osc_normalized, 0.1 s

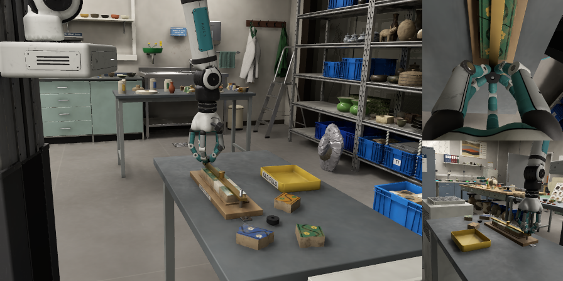R 446 176 67, 0 0 -100, -82 57 0, 24, tips 0 -20 146, 18 -6 146, 12 16 146, -12 17 146, -18 -6 146. Base. Camera 406 -988 397, 4 97 -23, 100 -4 2

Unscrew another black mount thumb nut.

[-0.003, 0.002, 0.000, -0.003, 0.002, 0.298, 0.89, 0.000, -0.022, 0.012, 0.035, -0.012, 0.022, 0.017, 0.028, 0.019, -0.019, 0.028, 0.019, -0.031, -0.010, 0.019, 0.000, 0.000, 0.000]
